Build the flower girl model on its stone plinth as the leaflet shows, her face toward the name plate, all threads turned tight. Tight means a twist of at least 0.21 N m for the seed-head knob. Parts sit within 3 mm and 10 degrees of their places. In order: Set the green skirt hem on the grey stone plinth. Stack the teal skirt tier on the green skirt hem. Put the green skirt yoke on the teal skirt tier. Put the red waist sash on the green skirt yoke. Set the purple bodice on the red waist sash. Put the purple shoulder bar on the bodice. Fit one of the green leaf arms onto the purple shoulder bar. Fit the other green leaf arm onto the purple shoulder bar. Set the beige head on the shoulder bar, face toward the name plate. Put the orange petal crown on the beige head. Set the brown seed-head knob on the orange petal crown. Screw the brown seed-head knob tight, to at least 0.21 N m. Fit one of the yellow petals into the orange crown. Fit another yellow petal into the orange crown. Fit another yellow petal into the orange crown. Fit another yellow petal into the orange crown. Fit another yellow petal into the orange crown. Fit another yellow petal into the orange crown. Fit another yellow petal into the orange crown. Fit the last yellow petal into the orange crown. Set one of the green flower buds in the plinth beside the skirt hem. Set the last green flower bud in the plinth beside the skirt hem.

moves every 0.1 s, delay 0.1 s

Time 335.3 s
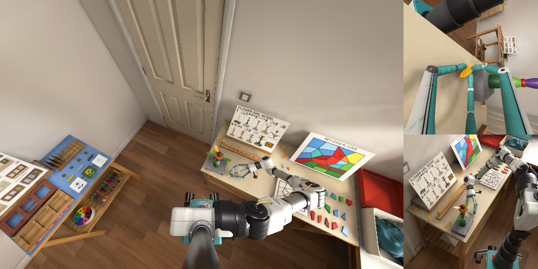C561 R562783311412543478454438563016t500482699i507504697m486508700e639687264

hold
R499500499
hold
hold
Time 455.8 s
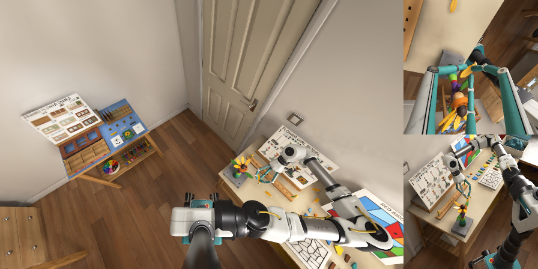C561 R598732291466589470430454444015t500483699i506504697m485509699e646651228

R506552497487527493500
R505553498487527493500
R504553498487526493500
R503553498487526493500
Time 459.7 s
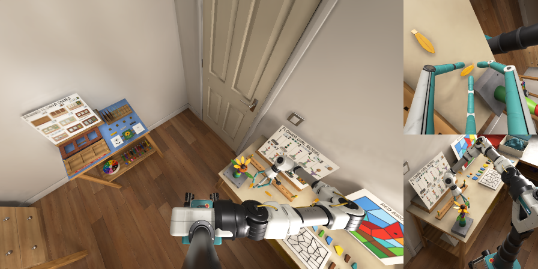C561 R606776289457582464413471539037t500475700i522512699m479513700e647662244

hold
hold
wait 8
R496503500500499500500
R491508501500498500500
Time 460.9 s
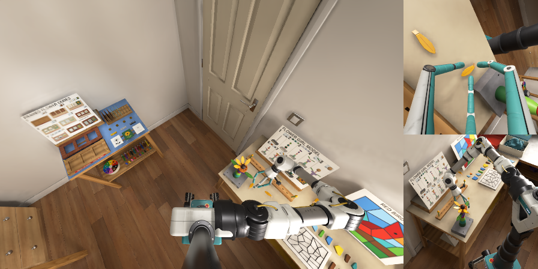C561 R606776289457582463413472539037t500475700i522512699m479513700e647663244

R487514501500497500500
R486517501500497500500
R488517501500497500500
R492515500
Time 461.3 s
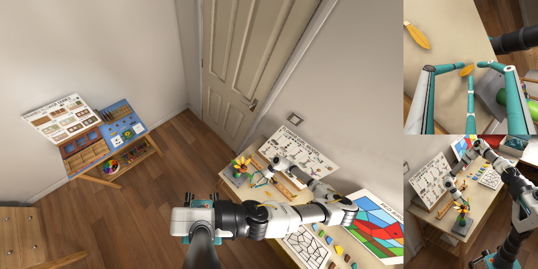C561 R602782290458582462411472537037t500475700i522512699m479513700e646666248

R496511500
R498507499e499502507
R499503499
hold
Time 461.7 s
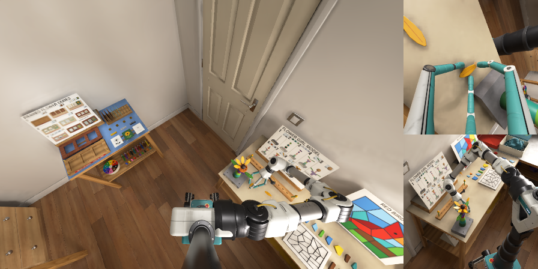C561 R601786290458582461411472536037t500476699i522512699m479513700e646669251

hold
R499500499t500499500
hold
Rt500502500i498499500m502498500
Rt500504500i496498500m504497500
Ri496498500
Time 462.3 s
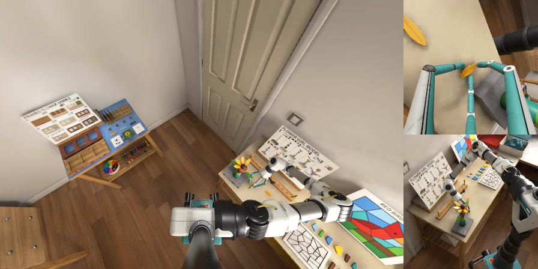C561 R601786290458582461411472536034t500477699i521512699m480512699e646668251

Rt500504500i496498500m504497500
Rt500504500i496498500m504497500
Rt500504500i496498500
Rt500502499i496498498m505497498
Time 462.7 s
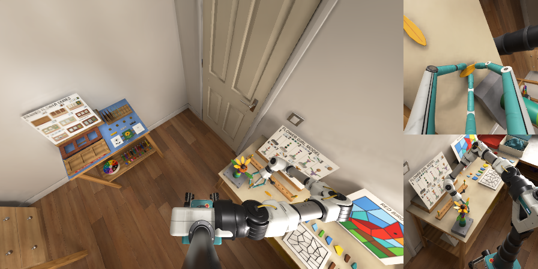C561 R601786290458582461411472535023t500482699i515509699m484510700e646668251

Rt500505498i493496497m508494496
hold
Rt500507498i496497499m506493498
hold
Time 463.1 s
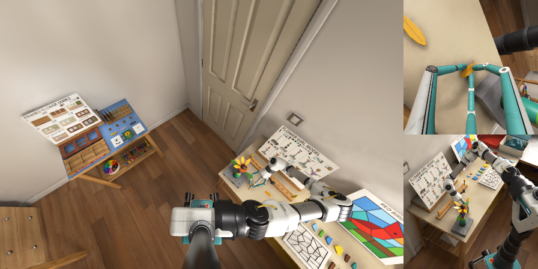C561 R601786290458582461411472535017t500482699i509505697m487510698e646668251

Ri499499500
Rm506492497
hold
Rm506491497
hold
Rt500504499m504493498
Rt500502500m501498500
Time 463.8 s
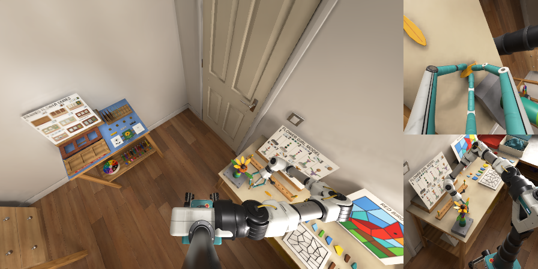C561 R601786290458582461411472535015t500483699i508504697m487510699e646668251

Rt500499500i501500500m500501500
Rt500499500i502501500m499501500
Rt500498499m498501499
Rt500498500i503502500
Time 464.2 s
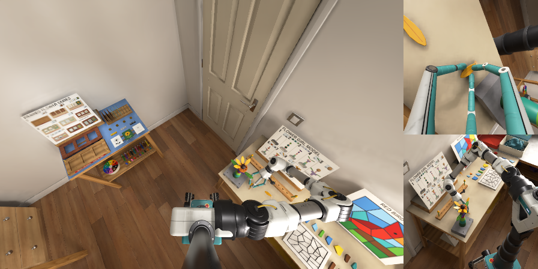C561 R601786290458582461411472535019t500481699i509505697m485511699e646668251

Rt500495500i507504501m495502500
Rt500496501i509506502m495501501
Rt500497501i508505502
Rt500497501i505503501m498500500
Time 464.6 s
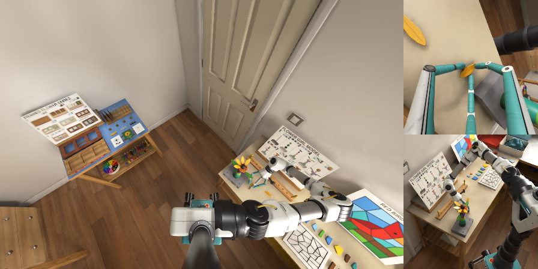C561 R601786290458582461411472535031t500478699i517510698m480513699e646668251

Rt500496501i503502501
hold
R499498499t500496501
R499495499t500496501
R499492499t500496501
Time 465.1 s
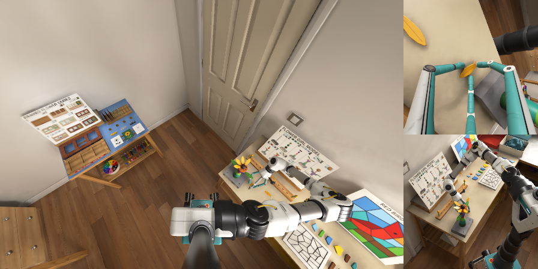C561 R601786290458582461411472536036t500476699i521512699m479513699e646668251

R499491499t500499500
R499492499t500501499
Rt500502499
hold
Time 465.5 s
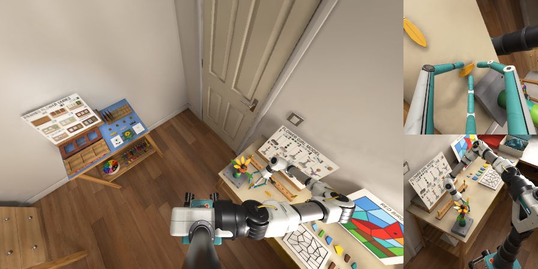C561 R601784290458582461411472535037t500474699i521512699m479513699e646667250

hold
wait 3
R498503500500497500500
R498507500500494500500
R498508500
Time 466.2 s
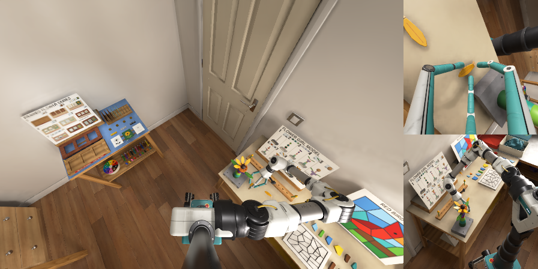C561 R601784290459582460410472534037t500475699i521512699m479513699e646667251

R499505499
R499502499
hold
R498500499500499500500
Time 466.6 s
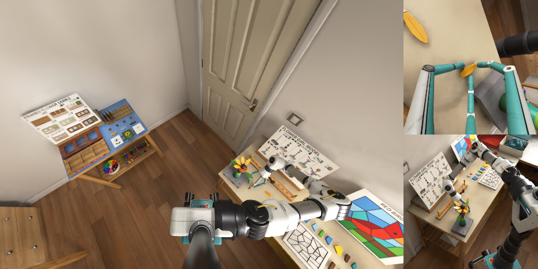C561 R601786290460582459409472531036t500476699i521512699m479513699e645669253

Rt500499501
hold
Rt500501501i498499500m501499500
Rt500504500i496497500m503498500
Rt500504500m503498500
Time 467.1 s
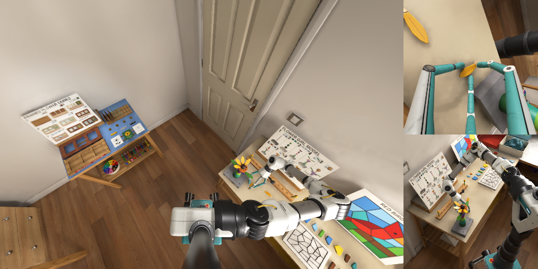C561 R601786290461582458409472530035t500476699i521512699m479512699e645669253

Rt500505500i496497500m503498500
Rt500504500i496498500m503498500
Rt500504500m503498500
Rt500500501i499500500m499500500
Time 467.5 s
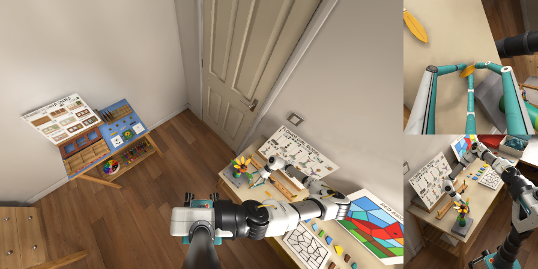C561 R601786290461582459409472530024t500482699i515508699m483510699e645669253

Rt500504498i495497498m505496498
Rt500506498i492495497m508494497
Rt500505498i495497498m507495498
Rt500505499i497499499m506494498
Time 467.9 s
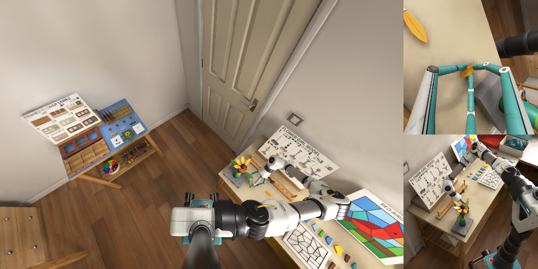C561 R601786290461582459409471530018t500484699i510505698m485510699e645669253

Ri499500500
Rm506493498
Rt500506498
hold
Rm506492497
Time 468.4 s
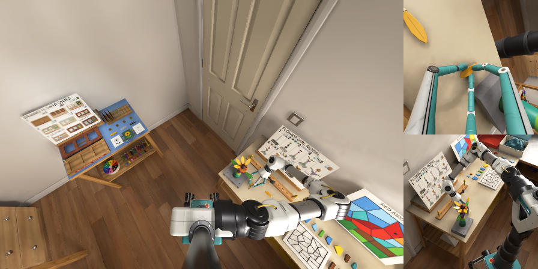C561 R601786290461582459409471530016t500484699i508505697m485510699e645669253

R499498499i499499500
R499493499m506491497
R499486499
R499482499i498499499
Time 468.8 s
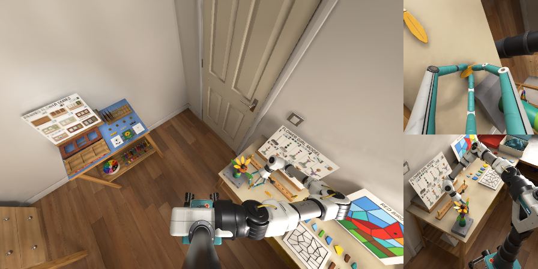C561 R601786290461582459409471530015t500484699i508504697m485510699e645669253

R499482499
R499487499
hold
hold
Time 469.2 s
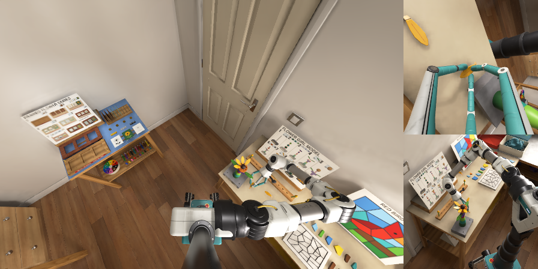C561 R601780290461582459409472530014t500484699i506504696m485510699e646666250

hold
R508495502504494502500
R517491506509486505500
R526480510515475508500
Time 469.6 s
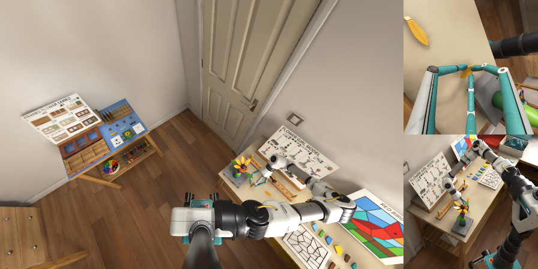C561 R601780290461582459409471528014t500484699i506503696m485510699e646666250

R528469513519466511500
R520455514521460512500
R509446513522457513500
R495440511522455513500
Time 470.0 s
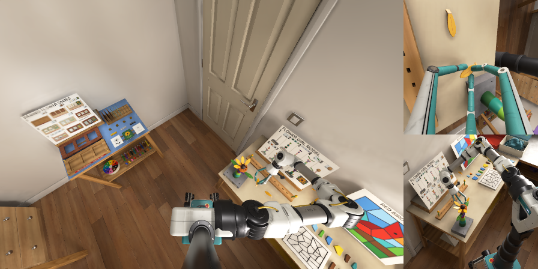C561 R611770295465586463410458486014t500484699i506503696m485510699e647662245

R484437508521454512500
R474436506520454511500
R469436505519454510500
R463437504518453510500
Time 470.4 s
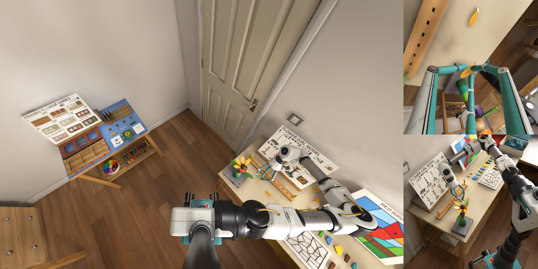C561 R608749299471591469441458431014t500484699i506503696m485510699e647656238

R460438503518453509500
R456441502517453508500
R454443501516452508500
R452447500514451507500
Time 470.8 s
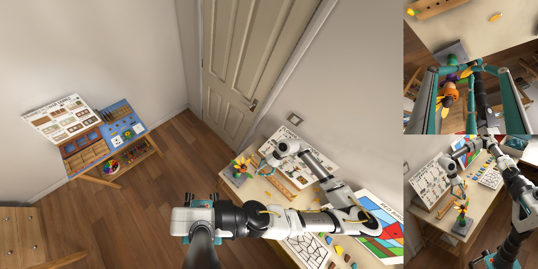C561 R595727301478594476495474404014t500484699i506503696m485510699e647654238

R451450500514451506500
R450457500513451505500
R450465499512452504500
R455480498510454503500
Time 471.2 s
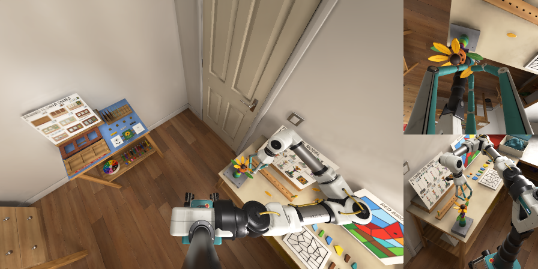C561 R578710302484597482554493416014t500484699i506503696m485510699e647656250

R462493498509458503500e494498533
R473508497508462502500
R483518498507468502500
R491520497504478501500
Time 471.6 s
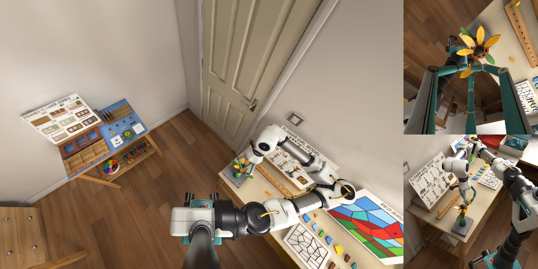C561 R566706302490599487590503456014t500484699i506503696m485510699e644657265

R496517498502489501500
R498509499501496500500
hold
hold
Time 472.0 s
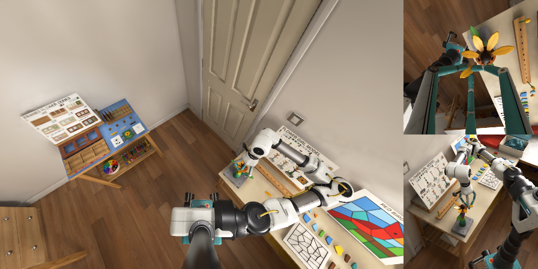C561 R564713301492599488597505474014t500484699i506503696m485510699e644658266

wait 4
R500500500
R502501502
R503502503
R502503503
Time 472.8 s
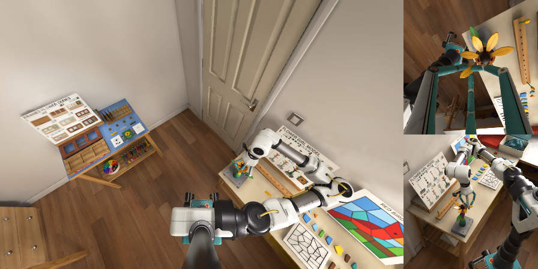C561 R564713302492599489597505475014t500484699i506503696m485510699e644658266

R501503502
R500502501501500500500
R500501500
R499501499
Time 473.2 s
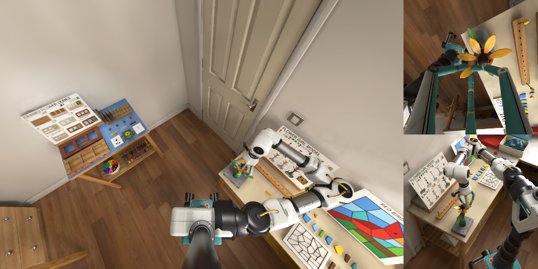C561 R565714303492599489597505474014t500484699i506503696m485510699e644659265

R499501499
R498502499
R499503499
R499503499
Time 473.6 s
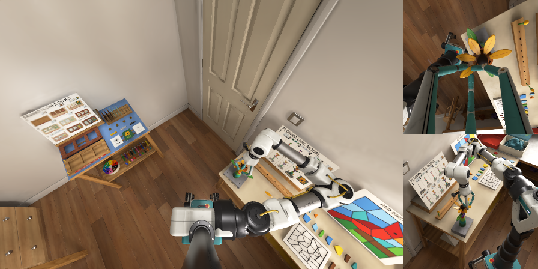C561 R565715303492599489597505475014t500484699i506503696m485510699e644659265

hold
hold
hold
R498501499
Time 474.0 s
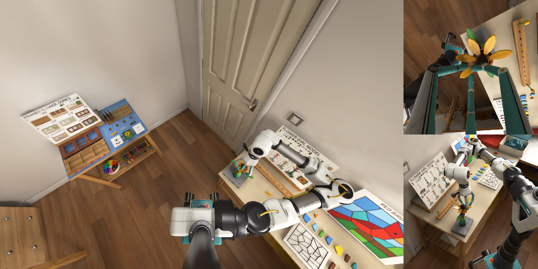C561 R565716304492599489597505475014t500484699i506503696m485510699e644659265

R498503499500501500500
hold
hold
hold
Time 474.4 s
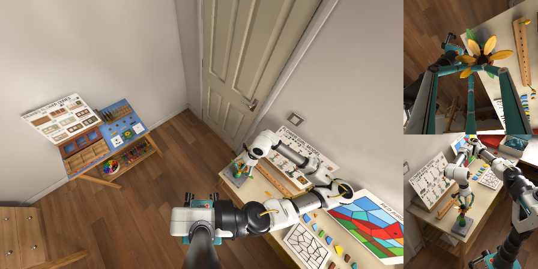C561 R565717304492599489596505474014t500484699i506503696m485510699e644659264

R498501499
R498502499499499500500
R498502499
Rt500505499m505491498
hold
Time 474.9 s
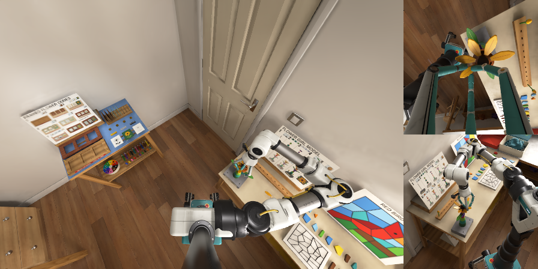C561 R565718303492599488597505474014t500484699i506504696m485510699e644660265

hold
R499500498
R499501498501500499500
hold
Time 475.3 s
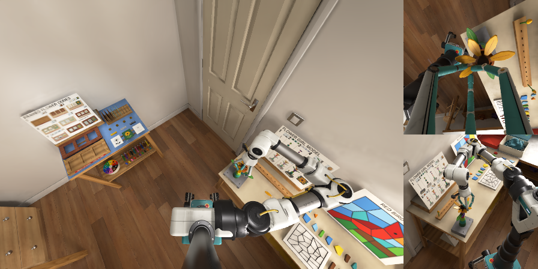C561 R565719303492599488597505475015t500483699i506503696m484509699e644660265

hold
hold
Rt500498499m497502500
R499499499m498501499
Rt500498499m498501499
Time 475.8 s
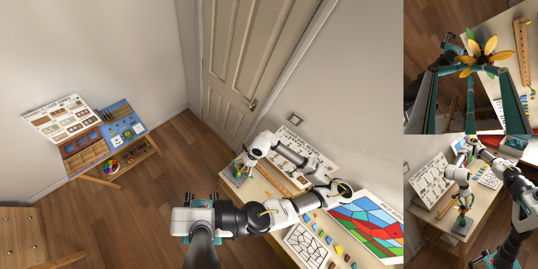C561 R565719303492599489597505475016t500483699i506503696m483509699e644660265

Rt500496500m497501500
Rt500495501m498501501
Rm498501501
hold
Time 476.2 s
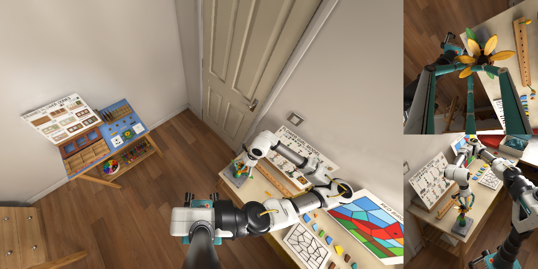C561 R565719303492599489597505475021t500478699i506503696m480511699e644660265

Rm500501500
hold
Rt500499500
Rm499500500
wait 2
R499488499500501500500
R499477499499503499500
R503468498498509496500
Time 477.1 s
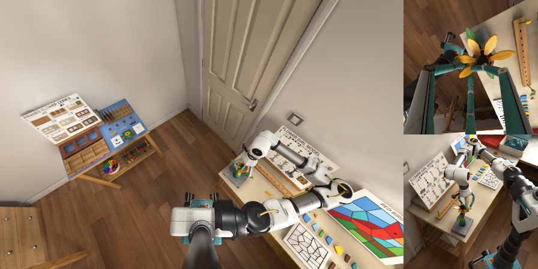C561 R565718303492599489597505474024t500475699i506503696m479512699e644660265

R509469495496516492500
R523481491495522489500
R535497487494526487500
R547516483495528485500
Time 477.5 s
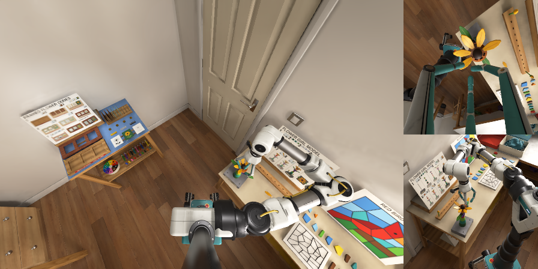C561 R570708302498599486591496459024t500475699i506503696m479512699e644658267

R552531481496528484500
R552542480497527484500
R550547481497526484500
R548550482498525484500
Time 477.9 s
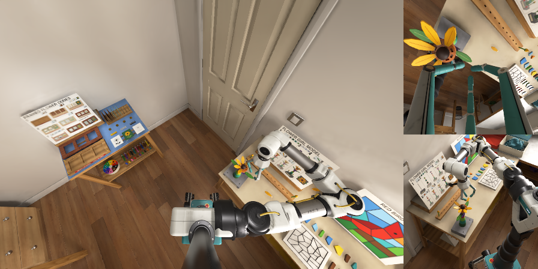C561 R588717296509597479569478431024t500475699i506503696m479512699e647657253

R547552483499525484500
R546553484501524484500
R544555484501524483500
R542556484502523483500
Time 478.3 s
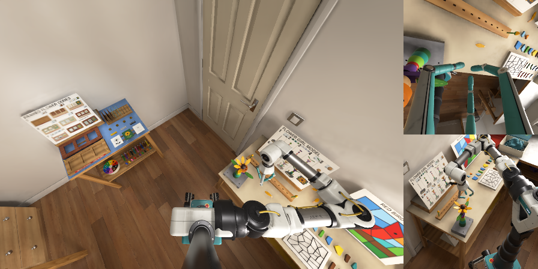C561 R606736289520594472539466414024t500475699i506503696m479512699e647656242

R541558484502523482500
R539559485503524481500
R536559486504524480500
R529554489505522481500
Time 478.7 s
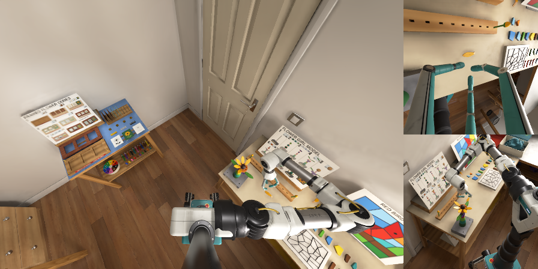C561 R622757284531589466504463407024t500475699i506503696m479512699e647658242

R521545492505518484500
R511531495504513488500
R504519497503509492500
R500509498502505495500
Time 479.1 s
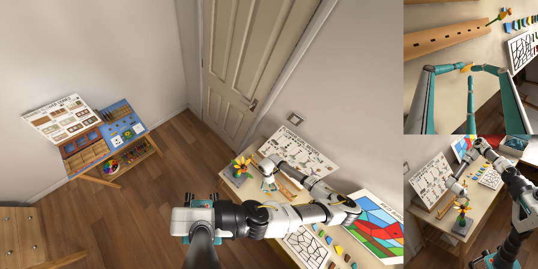C561 R631774280540583461475469408024t500475699i506503696m479512699e646664248

R499503499
hold
hold
Ri516509503m500501500
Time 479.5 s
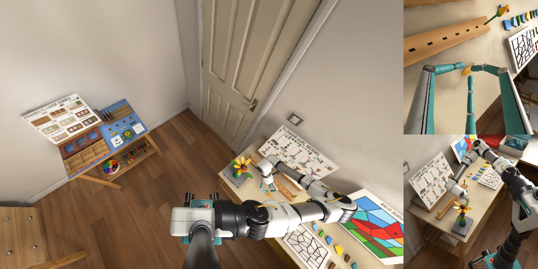C561 R632776280541582461469472409024t500475699i506503696m479512699e646666250

hold
hold
hold
hold
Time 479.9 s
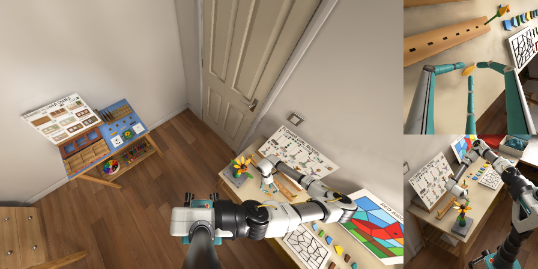C561 R632776280541582461470472409036t500475699i521512699m479513699e646666250

hold
R499503495
R500507491
R500513486500501500500
R500516485
R500517488500501500500
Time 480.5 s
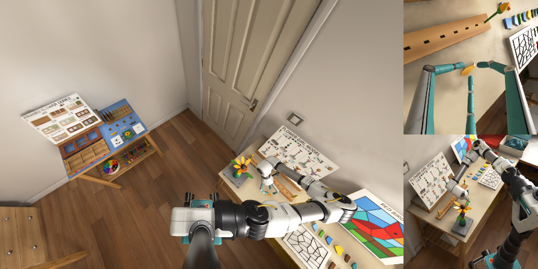C561 R632779278541582461469472409036t500475699i521512699m479513699e646666250

R499516493
R499512496
R498507498
R499503499
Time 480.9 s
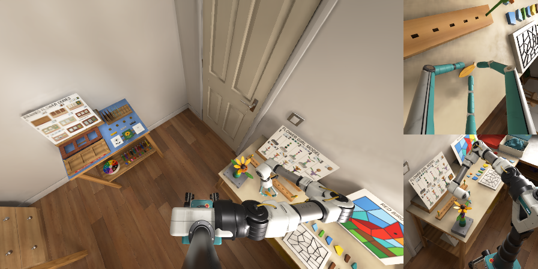C561 R632785275541582460469472409036t500475699i521512699m479513699e646668251

hold
hold
Rt500502500i499499500m502498500
Rt500504500i497498500m504497500
hold
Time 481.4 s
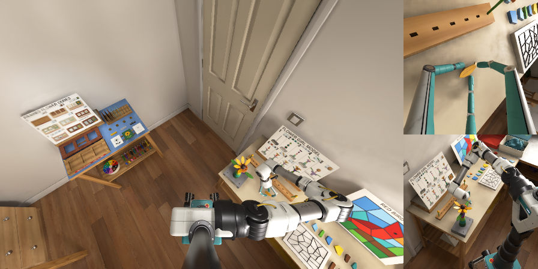C561 R632786275541582460468472409035t500476699i521512699m479513699e646669251

Rt500504500i497498500m504497500
Rt500504500i497498500m504498500
Rt500504500i497498500m503498500
Rt500499501i497498501m499500500
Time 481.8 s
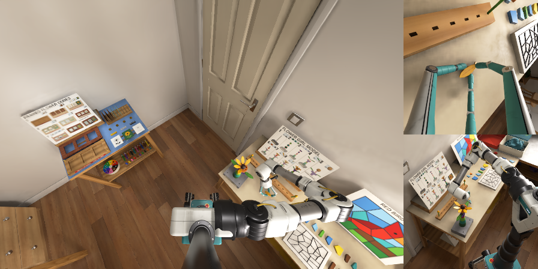C561 R632786275541582460469472409025t500481699i517509699m484510700e646669251

Rt500502499i497499499m505496498
Rt500506497i493497497m510493496
Rt500507498m509494497
Rt500507499i496497499m507493498
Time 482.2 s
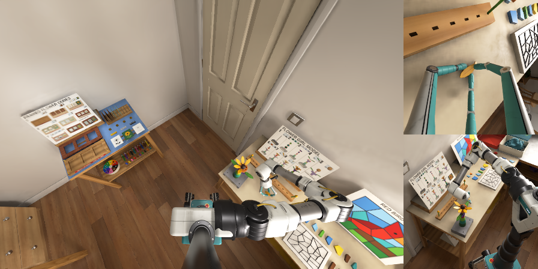C561 R632786275541582460469472409019t500482699i512507698m487510699e646669251

Rt500507499m505492498
Rm505491498
hold
hold
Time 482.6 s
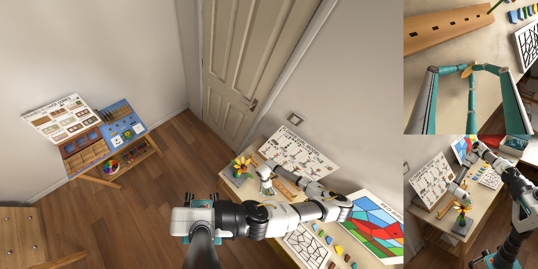C561 R632786275541582460469472409015t500483699i508505697m488510699e646669251

R499492499
R499486499t500506498m505490497
R499481499
R498482499
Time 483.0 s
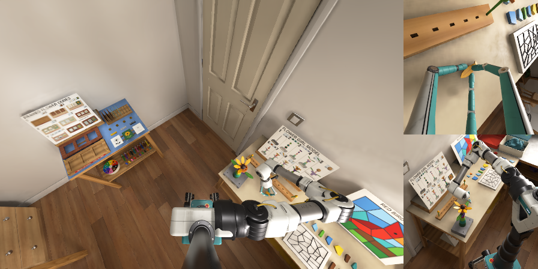C561 R632784275541582460469472409015t500483699i508504697m487510699e646668250

R498487499
R499493500
hold
hold
